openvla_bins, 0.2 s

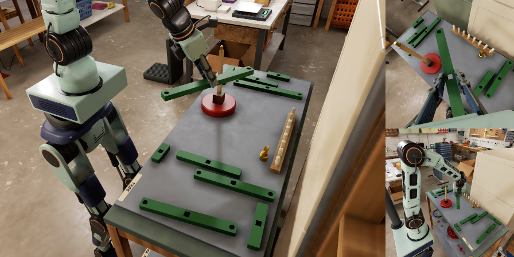R 51 -157 901, 41 53 74, 49 56 -67, 29. Base. Camera 707, -1 -77 -64

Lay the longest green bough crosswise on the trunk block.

137 94 131 128 106 108 39 128 128 128
